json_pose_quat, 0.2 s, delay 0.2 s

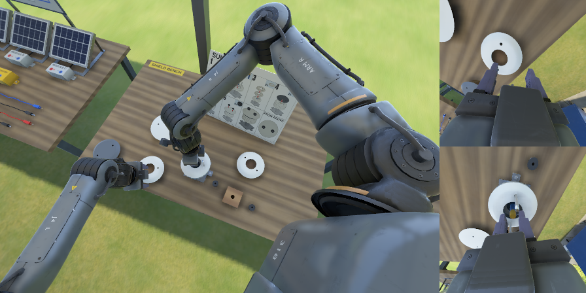R 413 -183 136, 3 1 -100, -58 82 -1, 27. L 541 -18 103, 14 -16 -98, -65 73 -21, 62. Camera 193 -47 833, 22 -32 -92, -82 -58 0
{"right": {"position": [0.413, -0.183, 0.136], "rotation": [0.014, -0.302, 0.953, 0.000], "gripper": 0.027}, "left": {"position": [0.541, -0.018, 0.103], "rotation": [0.036, -0.351, 0.930, -0.098], "gripper": 0.062}}

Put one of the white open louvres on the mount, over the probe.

{"right": {"position": [0.407, -0.188, 0.203], "rotation": [0.012, -0.268, 0.963, 0.012]}, "left": {"position": [0.536, -0.021, 0.119], "rotation": [0.041, -0.386, 0.917, -0.098]}}
